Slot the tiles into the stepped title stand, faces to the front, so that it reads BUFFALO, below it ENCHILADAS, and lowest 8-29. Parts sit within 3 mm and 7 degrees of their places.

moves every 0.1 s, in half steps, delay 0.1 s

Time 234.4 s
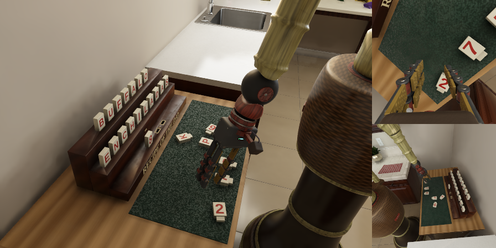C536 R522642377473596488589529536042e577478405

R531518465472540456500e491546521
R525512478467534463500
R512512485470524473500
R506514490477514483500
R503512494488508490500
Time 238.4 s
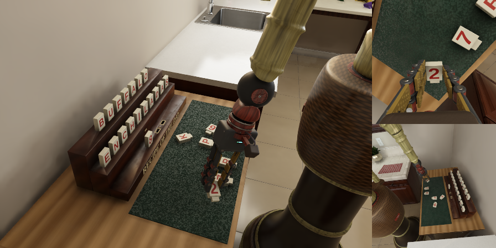C536 R522643376476596488592526530033e575478403

R479484550501480524500
R481482551501480524500
R473482560506476528500
R455482582516468539500
R442480601528466549500
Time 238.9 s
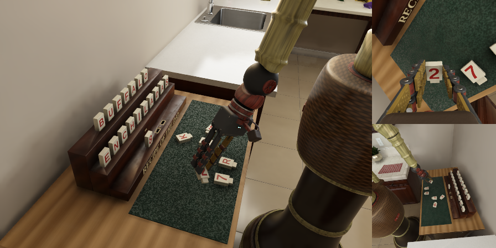C536 R515639391456589485574545550033e581479413

R442478608539470552500
R445482610549476551500
R446486608557482549500
R442490605563488546500
R441494602566494540500
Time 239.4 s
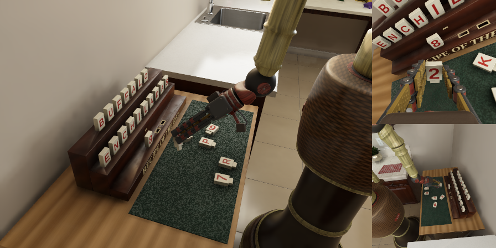C536 R499636419424565500536542584033e576486423

R446500594563498534500
R457506577558502528500
R467510558545504521500
R477512537530504514500
R486512521517502507500
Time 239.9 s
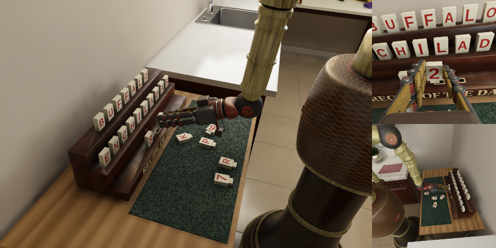C536 R485638439410537524528505596033e566506425

R496506509
hold
hold
hold
hold
